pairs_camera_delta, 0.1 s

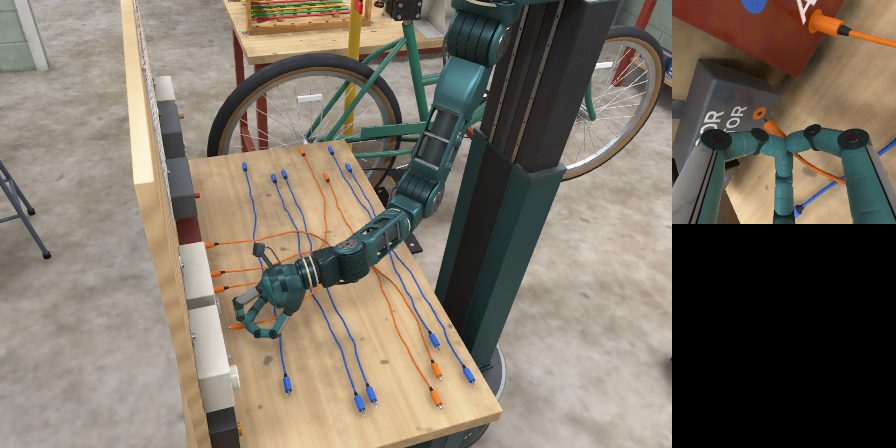R -176 196 1079, -68 67 31, 66 38 64, 1, tips 0 -6 135, 9 5 138, -9 5 138. Base. Camera 938, 5 -75 -66

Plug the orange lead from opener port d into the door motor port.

position x=-2 y=+0 z=-1 rotation rx=+0.1 ry=+0.2 rz=-0.3 grip=-1 thumb thumb_x=+0 thumb_y=+4 thumb_z=-2 index index_x=-11 index_y=-6 index_z=-9 middle middle_x=+12 middle_y=-7 middle_z=-9 | base forward=+0 left=+0 turn_left=+0.0
